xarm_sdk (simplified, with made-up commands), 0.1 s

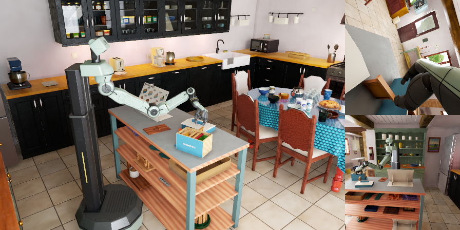R 781 15 148, -23 -47 -85, 84 -54 8, 22, tips 20 27 149, 20 85 150, 7 53 90, -13 49 80. Base. Camera 554 -1878 1007, 1 92 -39, 100 -1 -1
arm.set_servo_cartesian([780.5, 15.5, 148.0, 174.9, 31.3, 54.6])
arm.set_gripper_position(163)
arm.move_thumb(19.9, 27.4, 148.8)
arm.move_index(20.1, 84.6, 150.1)
arm.move_middle(7.4, 52.6, 89.6)
arm.move_ring(-13.4, 48.5, 80.3)
base.move(0.0, 0.0, 0.0)

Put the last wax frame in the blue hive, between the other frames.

arm.set_servo_cartesian([783.2, 14.3, 136.5, 176.3, 29.7, 52.3])
arm.set_gripper_position(162)
arm.move_thumb(19.9, 27.6, 148.8)
arm.move_index(19.8, 84.9, 150.1)
arm.move_middle(7.2, 52.6, 89.7)
arm.move_ring(-13.3, 48.6, 80.5)
base.move(-0.1, 0.0, 0.0)
